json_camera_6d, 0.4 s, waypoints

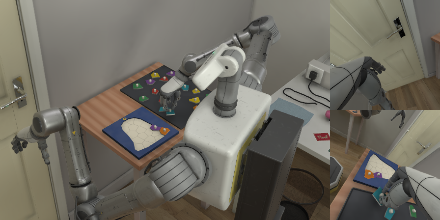R 21 -9 2034, -2 77 63, -88 29 -38, 1, tips 16 37 134, 17 62 136, 7 47 76, -11 44 68. L -451 149 1564, -3 78 63, 86 34 -38, 104, tips 9 10 133, 25 -112 135, 6 -113 135, -11 -113 131. Base. Camera 1341, 3 -77 -63
{"right": {"position": [0.021, -0.009, 2.034], "rotation": [0.475, 0.564, -0.675, -0.880, 0.287, -0.379], "gripper": 0.001, "thumb": [0.016, 0.037, 0.134], "index": [0.017, 0.062, 0.136], "middle": [0.007, 0.047, 0.076], "ring": [-0.011, 0.044, 0.068]}, "left": {"position": [-0.451, 0.149, 1.564], "rotation": [0.513, -0.528, 0.676, 0.858, 0.343, -0.383], "gripper": 0.104, "thumb": [0.009, 0.010, 0.133], "index": [0.025, -0.112, 0.135], "middle": [0.006, -0.113, 0.135], "ring": [-0.011, -0.113, 0.131]}, "base": [0.000, 0.000, 0.000]}

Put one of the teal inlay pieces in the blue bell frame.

{"right": {"position": [0.002, -0.007, 2.021], "rotation": [0.057, 0.634, -0.771, -0.998, 0.014, -0.062], "gripper": 0.000, "thumb": [0.016, 0.040, 0.134], "index": [0.017, 0.060, 0.135], "middle": [0.007, 0.047, 0.077], "ring": [-0.011, 0.044, 0.068]}, "left": {"position": [-0.451, 0.149, 1.564], "rotation": [0.513, -0.529, 0.676, 0.858, 0.343, -0.383], "gripper": 0.104, "thumb": [0.009, 0.010, 0.133], "index": [0.025, -0.112, 0.135], "middle": [0.006, -0.113, 0.135], "ring": [-0.011, -0.113, 0.131]}, "base": [0.000, 0.000, 0.000]}
